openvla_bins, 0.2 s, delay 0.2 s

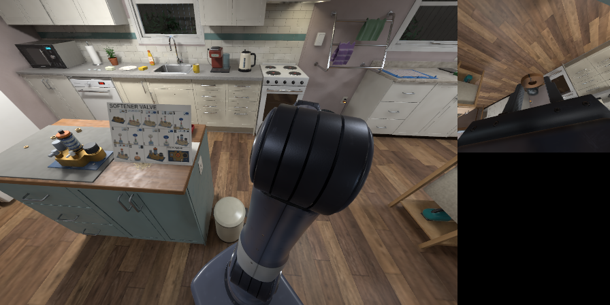R 278 -55 654, 26 26 93, -89 -31 33, 44. Base. Camera 1501, 0 -74 -68

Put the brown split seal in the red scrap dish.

127 128 127 128 128 128 79 113 88 149
